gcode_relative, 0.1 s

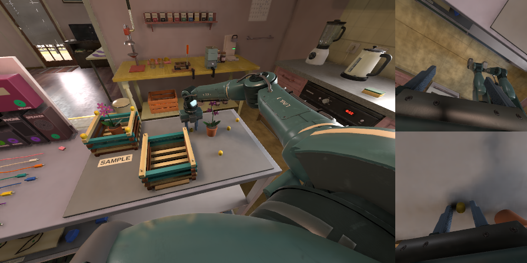R 582 -298 28, 0 0 -100, -24 -97 0, 40. L 297 358 190, -1 0 -100, -1 -100 0, 110. Base. Head -31 43. Camera 100 -43 515, 62 -38 -68, -52 -85 0

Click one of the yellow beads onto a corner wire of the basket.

T1 G91 G1 X0.0 Y0.0 Z0.0 A0.0 B0.0 C0.0 S0.0
